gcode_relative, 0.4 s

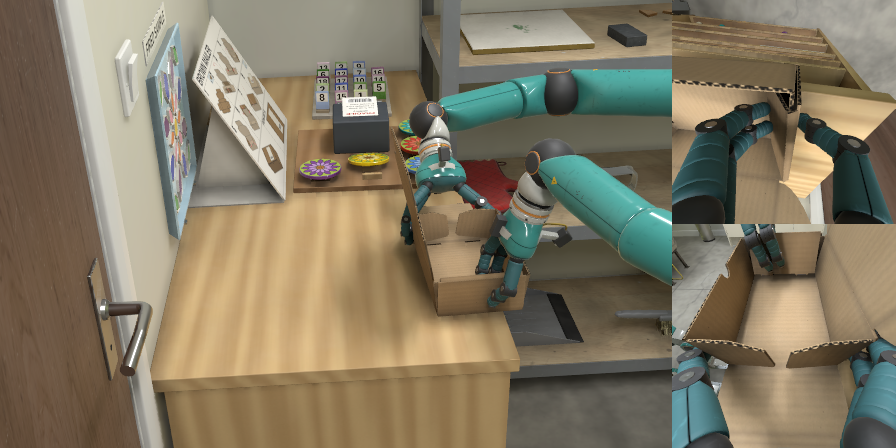R 623 -93 35, -9 83 -55, 99 12 1, 126, tips 0 -86 138, 12 85 139, -12 76 144. L 588 100 36, 31 -9 -95, -5 99 -11, 25, tips 0 21 145, 12 -23 146, -12 -19 146. Base. Camera 820 1253 801, 0 -88 -48, -100 2 -4

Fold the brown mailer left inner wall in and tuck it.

T1 G91 G1 X-0.4 Y-0.9 Z-0.6
T1 M100 (thumb) 0.0 6.2 3.3
T1 M100 (index) 0.0 -5.1 2.9
T1 M100 (middle) 0.0 -5.9 2.5
T2 G91 G1 X-0.3 Y2.8 Z-0.7 A0.0 B0.0 C0.0 S32.9
T2 M100 (thumb) 0.0 2.8 -0.1
T2 M100 (index) 0.0 -4.1 0.1
T2 M100 (middle) 0.0 -5.2 0.2
